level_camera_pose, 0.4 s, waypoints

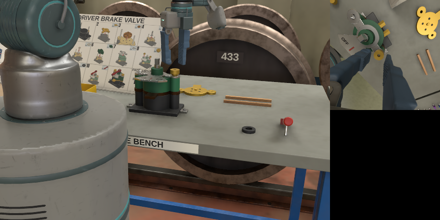R 49 236 1127, 0 100 0, 90 0 43, 36. Camera 1251, 0 33 94, 100 -1 0
R512559532500600500590500543036

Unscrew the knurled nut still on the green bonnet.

R512566532500600500590500543036
